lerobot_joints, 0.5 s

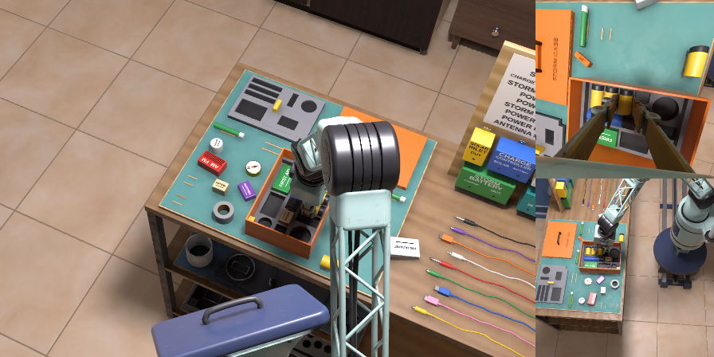R joints -17 31 118 -18 21 137, 723 172 866, 20 -6 -98, -95 24 -21, 37. Torso joints 20. Base. Camera -346 174 2612, 54 6 -84, 18 -98 4
{"j1.pos": -17.0, "j2.pos": 31.3, "j3.pos": 118.3, "j4.pos": -18.2, "j5.pos": 21.1, "j6.pos": 137.4, "grip.pos": 21, "t1.pos": 19.7, "forward.pos": 0.0, "left.pos": 0.0, "turn_left.pos": 0.0}

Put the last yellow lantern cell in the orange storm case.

{"j1.pos": -17.0, "j2.pos": 27.2, "j3.pos": 116.4, "j4.pos": -14.4, "j5.pos": 26.9, "j6.pos": 133.2, "grip.pos": 21, "t1.pos": 19.8, "forward.pos": 0.0, "left.pos": -0.1, "turn_left.pos": 0.0}
